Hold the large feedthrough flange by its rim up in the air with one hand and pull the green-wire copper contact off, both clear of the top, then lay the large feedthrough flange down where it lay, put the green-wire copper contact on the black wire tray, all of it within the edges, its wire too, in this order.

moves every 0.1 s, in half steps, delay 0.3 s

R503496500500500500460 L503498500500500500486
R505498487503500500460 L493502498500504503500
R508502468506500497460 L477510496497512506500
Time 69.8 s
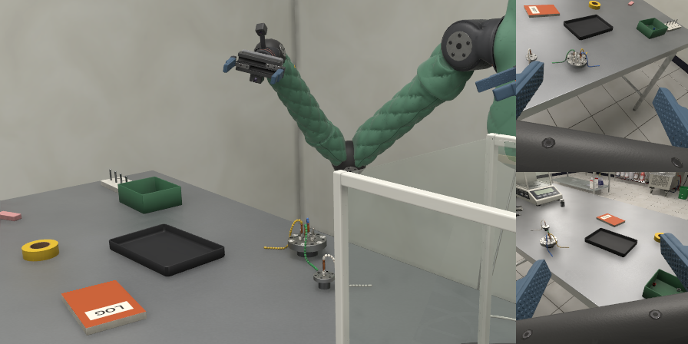C514 R491537647476513404405475521110e567619762 L596538537406533507508501600110e755549474

R512508445512498495460 L459520494495520510500
R517510427516496493460 L444528492495526513500
R519512414519498494460 L428534493495528515500
R520512410519498494466 L420536493494528517500
R518510426516498493500 L431530493492522512500
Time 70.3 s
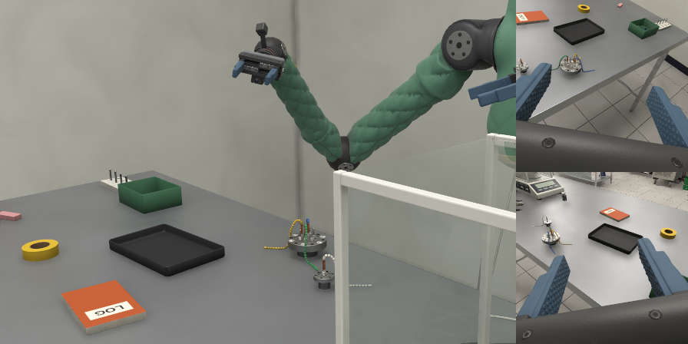C514 R492539636478521405404476517048e559613763 L588543536406528519521505598096e751552473

R515504445513498496500 L448522494494514508500
R513502461510498496500e463478469 L463514499496508507500
R514502465509498497500e467486468 L467514500497508506500e461462490
R511504462509498497500 L465514497496506504500e460424483
R510504458510498496500 L459516494494506503500e450408484
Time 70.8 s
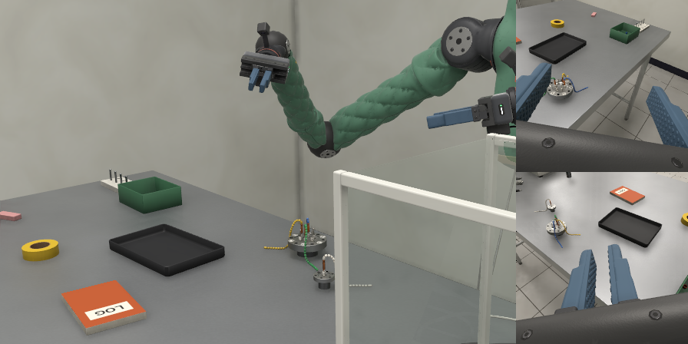C514 R495542618480535409403479513014e546601758 L570551534408519534537513592096e738553471

R510506449512498495500 L452522496496508501500e435404489
R513506444512498495500e470496465 L448524494496508501500e427398492
R515506442512498495500e462486439 L446524495494506500500
R516502441514498495500e460488428 L443524498493506496500e405386504
R518508437514498495500 L442532497492506494500e396388512
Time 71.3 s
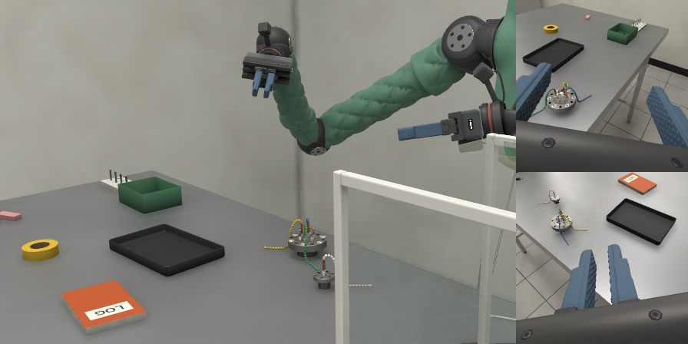C514 R498545605484544412402482509014e537597749 L558557532410518540543517589096e725532468

R515506434514498495500 L438530495490508490500e389384522
R518508428516498493500 L432540495491510484500e373380534
R518508420517498492500 L427542495489512480500e355370550
R518510417519496494500 L431544493488512476500e350368568
R521510414519496494500 L438542492487514471500e346380584
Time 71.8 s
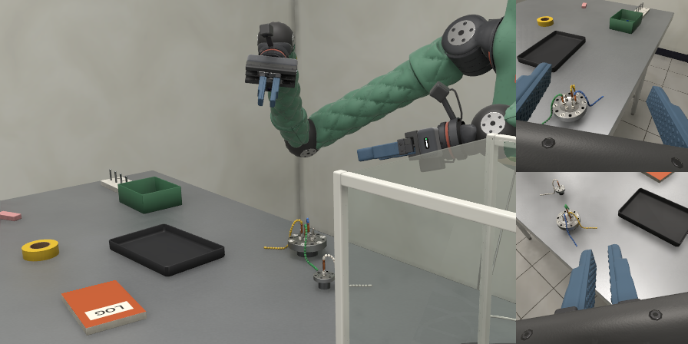C514 R501548587488557418401487505014e527594730 L540566531415527545550520584096e700504472

R521510414519498494500 L448540491487514468500e355400591
R523510410520498492500 L455538493488516467500e360424593
R523508413520496492500 L465534492490516469500e374452588
R521508414519498494500 L469530493491514470500e385474580
R518508426516498493500 L476526495491512473500e407500559
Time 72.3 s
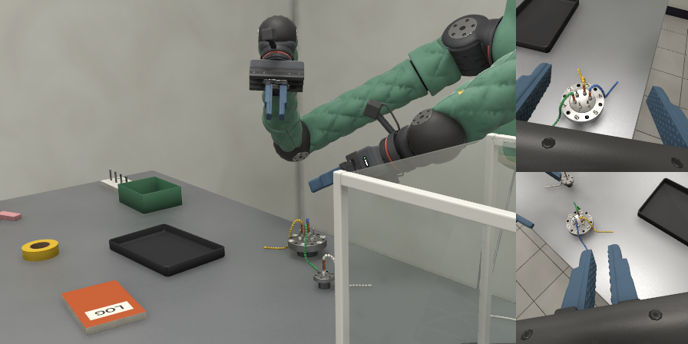C514 R505552564495571430400494501014e520589702 L524578528432552551566513574096e666475492

R515504440512498495500 L482522495492512477500e428522537
R514502451510498496500 L487518495495510483500e443532523
R513502464507500499500 L490512498496506487500e454534515
R508498485503500500500
R504496496
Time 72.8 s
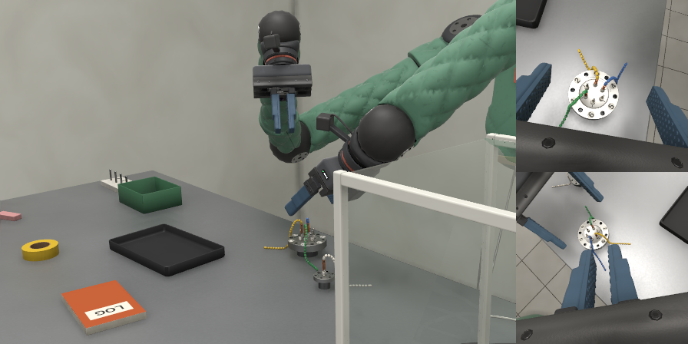C514 R509555546501580440400500498014e518584680 L517585527452569554576501565096e647471505

hold
hold
hold
hold
R504496499 L504496499
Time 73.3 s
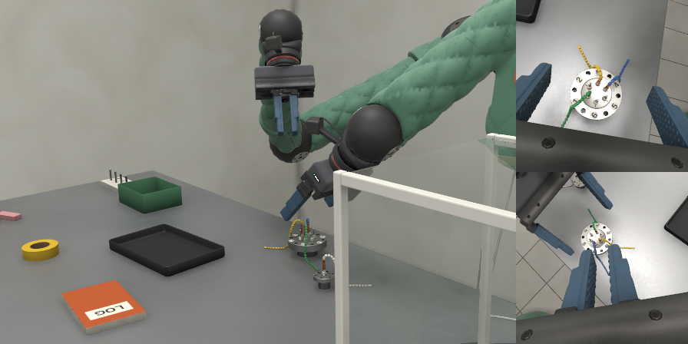C514 R509555544501581441400500498014e518584677 L516586527455571554577500564096e646472506

R506494500
R506494500
hold
L503496500
hold
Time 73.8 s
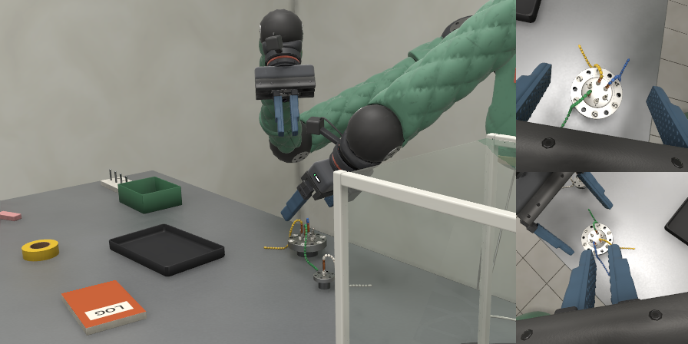C514 R510555543501581441400500498014e518584677 L516586527454571554577500564096e646472506

L501510504500502500500
L498528510e481554485
L495542513e484574474
L497546508e484578474
L498546507e484576477
L500542503e489574477
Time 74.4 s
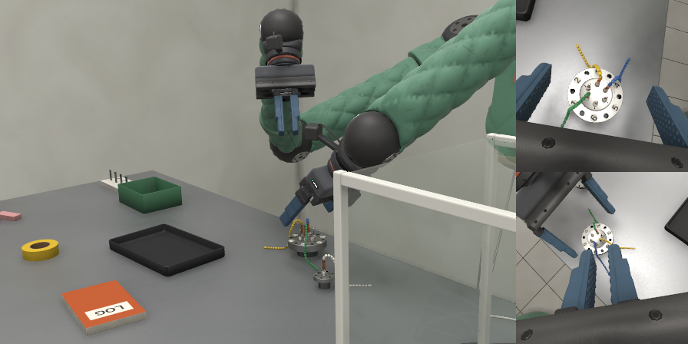C514 R510555543501581441400500498014e518583677 L515591528455571554577500564096e645478503

L503536503e488568481
L504530502e488560487
L503514500
hold
hold
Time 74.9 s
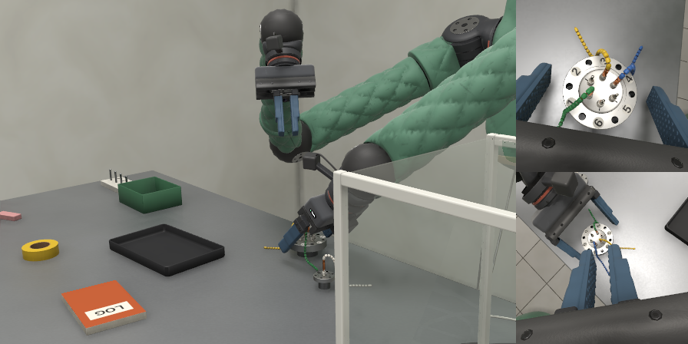C514 R510555543501581441400500498014e518583677 L515602529455571555577500564096e645491497

L503496500
L503496500500500500460
L503498500500500500460
L503498500500500500460
L503496500500500500490
L503496500500500500490
